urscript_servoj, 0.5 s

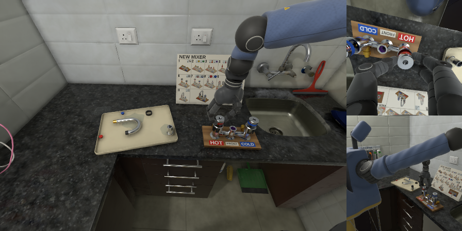R joints 128 50 -126 130 -69 13 77, 587 -275 139, 2 2 -100, 2 100 2, 29, tips 0 -26 175, 15 27 177, -15 25 177. Torso joints 659. Base. Head -6 44. Camera 134 -14 619, 72 -7 -69, -10 -99 0
servoj([2.2351, 0.8652, -2.2064, 2.2767, -1.2044, 0.2347, 1.3436])
rq_move(206)
set_thumb([0.000, -0.026, 0.175])
set_index([0.015, 0.027, 0.177])
set_middle([-0.015, 0.025, 0.177])
set_torso([0.659])
set_base([0.000, 0.000, 0.0000])
set_head([-0.1021, 0.7658])

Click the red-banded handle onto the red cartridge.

servoj([2.2300, 0.8659, -2.2073, 2.2766, -1.2056, 0.2330, 1.3429])
rq_move(230)
set_thumb([0.000, 0.008, 0.160])
set_index([0.015, -0.001, 0.167])
set_middle([-0.015, -0.001, 0.167])
set_torso([0.658])
set_base([0.000, 0.000, 0.0005])
set_head([-0.1003, 0.7658])
